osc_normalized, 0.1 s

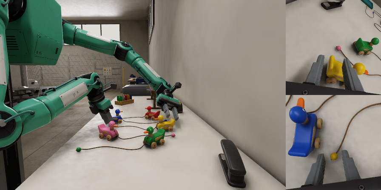R 385 -24 877, 33 27 -90, 62 -79 -1, 31. L 667 -74 909, -4 -89 -45, -92 -15 37, 34. Camera 454 -798 1106, 11 98 -14, 99 -11 -1

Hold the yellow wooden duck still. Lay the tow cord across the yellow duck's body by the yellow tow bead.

[0.009, 0.006, -0.022, 0.000, 0.000, 0.000, 0.51, 0.002, -0.014, -0.008, 0.007, -0.001, -0.001, 1.00]
